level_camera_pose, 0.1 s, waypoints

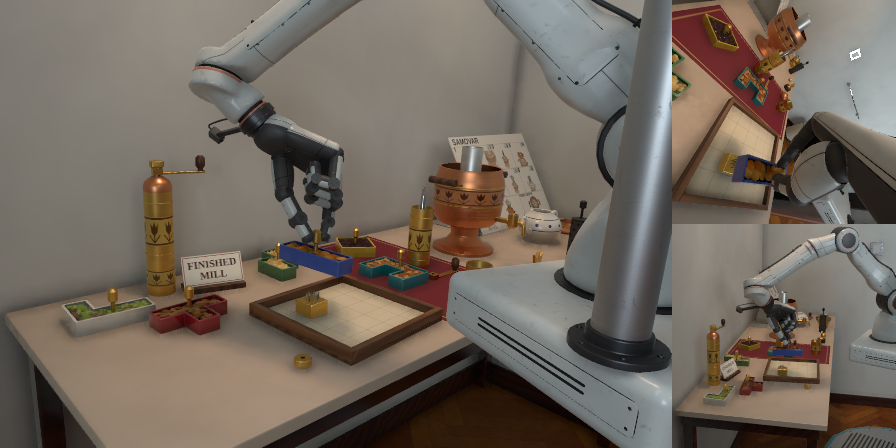R -23 241 884, 20 90 -39, 88 0 47, 1, tips 21 50 176, 23 81 178, 9 64 89, -14 60 80, -31 59 72. Camera 407, 1 25 97, 100 -4 0
R494560471520590461588500547001t500500500i500500500m500500500r500500500l500500500

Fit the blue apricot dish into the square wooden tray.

R492574462517589458592501538000t502520493i503481493l501500500
